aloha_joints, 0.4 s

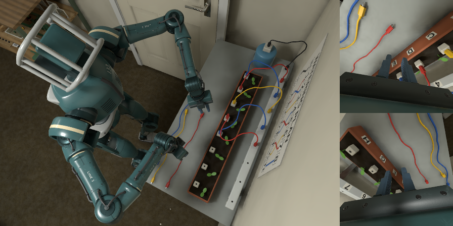R joints 93 47 -103 118 73 -71 20, 444 -154 968, 26 8 -96, -79 59 -17, 26. L joints 91 30 -106 98 76 -62 0, 510 80 937, 26 -14 -95, 92 32 21, 26. Torso joints 441. Base. Camera 575 -380 2026, -20 35 -92, 97 21 -13
[1.592, 0.529, -1.854, 1.713, 1.328, -1.075, 0.006, 0.23, 1.620, 0.821, -1.793, 2.063, 1.270, -1.239, 0.352, 0.23, 0.441, 0.000, 0.000, 0.000]

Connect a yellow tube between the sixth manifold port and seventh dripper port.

[1.596, 0.372, -1.921, 1.680, 1.379, -1.281, -0.025, 0.23, 1.604, 0.798, -1.887, 2.096, 1.311, -1.400, 0.258, 0.23, 0.443, 0.000, 0.000, 0.000]
